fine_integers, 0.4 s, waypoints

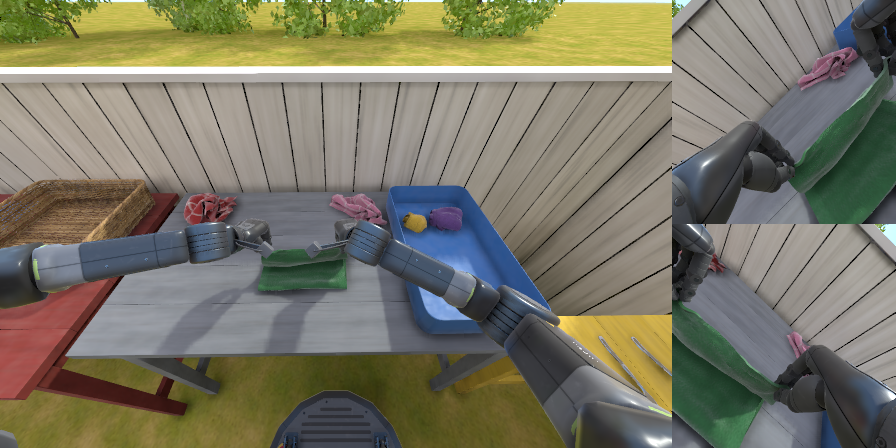R 497 -17 885, 16 3 -99, 97 20 16, 0, tips 15 39 125, 22 51 126, 6 51 126, -12 47 122, -28 49 109. L 496 200 884, 15 -3 -99, -97 21 -16, 0, tips 16 -38 125, 22 -52 126, 3 -48 124, -13 -47 122, -28 -49 110. Base. Head 0 43. Camera 95 1 1387, 70 0 -71, 0 -100 0
49723,-1738,88463,19142,23465,1873,0,1501,3949,12550,2243,5126,12600,597,5089,12598,-1241,4686,12171,-2765,4881,10930,49603,20048,88430,-19077,23590,-1803,0,1561,-3842,12471,2151,-5181,12612,338,-4824,12413,-1295,-4742,12165,-2759,-4885,10953,0,0,0,-5,7496

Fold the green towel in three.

45896,-1724,84958,18556,22720,3393,0,1979,7828,10480,1822,2848,11505,513,3973,11993,-1240,4704,12169,-2774,4958,10924,46019,20086,84968,-18442,22793,-3288,0,1996,-7398,10617,1869,-2971,11568,487,-4050,11990,-1294,-4811,12163,-2749,-4924,10952,-1,-14,0,-2,7496
